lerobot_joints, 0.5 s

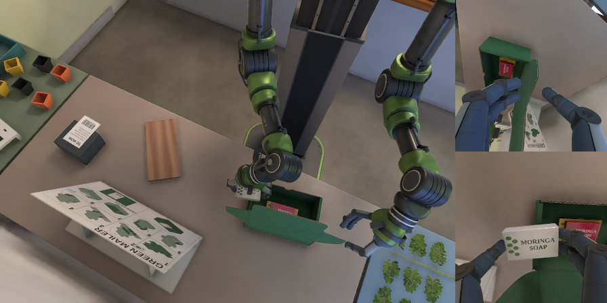R joints -25 8 88 -40 -105 -82, 486 -104 979, 0 -1 -100, -16 99 0, 72, tips 0 -44 145, 12 45 147, -12 45 147. L joints 7 2 108 18 -66 -164, 559 187 1081, 12 -45 -89, 97 24 0, 32, tips 0 25 146, 12 -24 146, -12 -24 146. Torso joints 826. Base. Camera 820 -75 1936, -42 -13 -90, -30 95 1
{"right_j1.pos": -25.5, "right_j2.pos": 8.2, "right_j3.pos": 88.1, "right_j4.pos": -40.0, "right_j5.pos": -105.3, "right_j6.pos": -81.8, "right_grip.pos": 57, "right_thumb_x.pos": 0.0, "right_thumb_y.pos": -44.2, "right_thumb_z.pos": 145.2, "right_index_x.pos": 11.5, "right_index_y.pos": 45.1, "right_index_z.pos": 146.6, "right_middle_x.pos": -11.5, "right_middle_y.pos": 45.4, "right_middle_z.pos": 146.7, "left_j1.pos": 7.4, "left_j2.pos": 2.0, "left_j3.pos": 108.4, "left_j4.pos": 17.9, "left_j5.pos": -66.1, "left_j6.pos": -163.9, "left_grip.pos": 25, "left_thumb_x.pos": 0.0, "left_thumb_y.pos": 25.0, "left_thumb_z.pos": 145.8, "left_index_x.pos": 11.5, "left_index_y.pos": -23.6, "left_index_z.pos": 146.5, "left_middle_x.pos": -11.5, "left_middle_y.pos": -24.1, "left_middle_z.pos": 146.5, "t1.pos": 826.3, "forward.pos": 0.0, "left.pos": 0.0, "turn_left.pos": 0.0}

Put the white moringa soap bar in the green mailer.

{"right_j1.pos": -36.7, "right_j2.pos": 21.4, "right_j3.pos": 64.7, "right_j4.pos": -33.7, "right_j5.pos": -108.1, "right_j6.pos": -60.0, "right_grip.pos": 46, "right_thumb_x.pos": 0.0, "right_thumb_y.pos": -36.6, "right_thumb_z.pos": 145.4, "right_index_x.pos": 11.5, "right_index_y.pos": 37.2, "right_index_z.pos": 146.5, "right_middle_x.pos": -11.5, "right_middle_y.pos": 39.3, "right_middle_z.pos": 146.7, "left_j1.pos": 7.4, "left_j2.pos": 2.0, "left_j3.pos": 108.5, "left_j4.pos": 17.9, "left_j5.pos": -66.1, "left_j6.pos": -163.9, "left_grip.pos": 25, "left_thumb_x.pos": 0.0, "left_thumb_y.pos": 25.2, "left_thumb_z.pos": 145.9, "left_index_x.pos": 11.5, "left_index_y.pos": -24.0, "left_index_z.pos": 146.5, "left_middle_x.pos": -11.5, "left_middle_y.pos": -23.5, "left_middle_z.pos": 146.7, "t1.pos": 826.3, "forward.pos": 0.0, "left.pos": 0.0, "turn_left.pos": 0.0}
